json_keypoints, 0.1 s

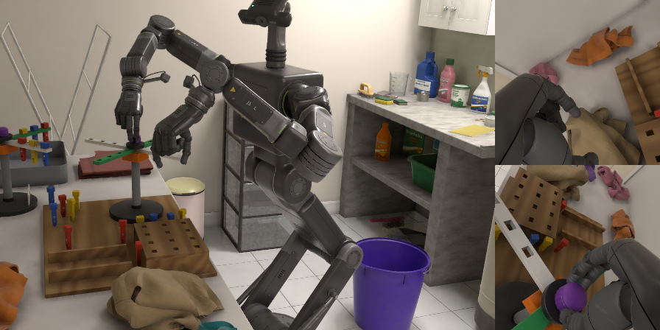R 422 -127 1067, 0 0 -100, 49 87 0, 26, tips 15 27 124, 24 68 125, 6 68 125, -10 41 57, -22 41 52. L 497 311 1124, -1 0 -100, -100 0 1, 29, tips 15 -16 124, 16 -77 126, 7 -44 74, -10 -40 66, -21 -39 60. Base. Camera 1043 1523 1542, -51 -81 -30, -85 52 4
{"right": {"points": [422.8, -127.8, 1187.2, 410.9, -147.3, 1067.2, 433.6, -107.0, 1067.2], "thumb": [15.1, 26.5, 124.2], "index": [24.1, 67.9, 125.4], "middle": [6.4, 67.6, 125.3], "ring": [-9.6, 41.4, 56.9], "little": [-21.7, 41.1, 51.7]}, "left": {"points": [497.9, 310.9, 1243.7, 472.6, 311.3, 1123.9, 521.9, 311.2, 1123.6], "thumb": [14.9, -16.2, 124.2], "index": [15.5, -77.1, 125.7], "middle": [6.7, -43.8, 74.3], "ring": [-9.5, -40.1, 66.0], "little": [-21.3, -38.6, 59.8]}, "base": [0.0, 0.0, 0.000]}

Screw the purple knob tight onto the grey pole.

{"right": {"points": [421.2, -126.5, 1187.0, 410.7, -137.3, 1067.0, 432.6, -115.1, 1067.1], "thumb": [17.9, 45.4, 118.6], "index": [22.7, 58.7, 123.1], "middle": [5.5, 57.6, 121.3], "ring": [-10.1, 42.0, 56.3], "little": [-21.5, 41.6, 51.2]}, "left": {"points": [497.9, 311.0, 1243.5, 472.6, 311.3, 1123.6, 521.9, 311.3, 1123.4], "thumb": [14.8, -16.3, 124.2], "index": [15.5, -77.1, 125.6], "middle": [6.7, -43.8, 74.0], "little": [-20.9, -38.7, 59.1]}, "base": [0.0, 0.2, 0.000]}
